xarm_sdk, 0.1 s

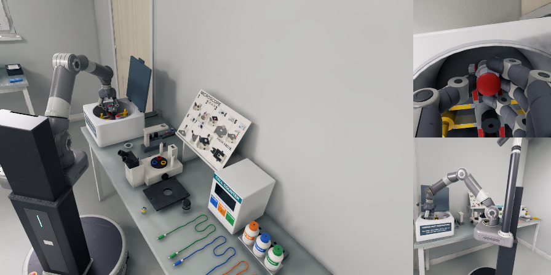R 696 50 935, 10 4 -99, 57 -82 2, 26, tips 0 -17 172, 30 14 175, 0 32 180, -30 12 176. Base. Camera -810 -751 1844, 83 4 -56, 13 -98 12
arm.set_servo_cartesian([696.4, 49.9, 934.6, 178.8, -5.9, 34.7])
arm.set_gripper_position(145)
arm.move_thumb(0.0, -17.2, 172.3)
arm.move_index(30.3, 14.1, 175.4)
arm.move_middle(0.0, 32.1, 179.7)
arm.move_ring(-30.3, 12.3, 175.6)
base.move(0.0, 0.0, 0.0)

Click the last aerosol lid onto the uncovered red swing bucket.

arm.set_servo_cartesian([693.1, 49.5, 910.9, 180.0, -4.3, 34.6])
arm.set_gripper_position(78)
arm.move_thumb(0.0, -14.1, 172.6)
arm.move_index(30.3, 15.7, 176.2)
arm.move_middle(0.0, 15.3, 176.2)
arm.move_ring(-30.3, 15.8, 176.1)
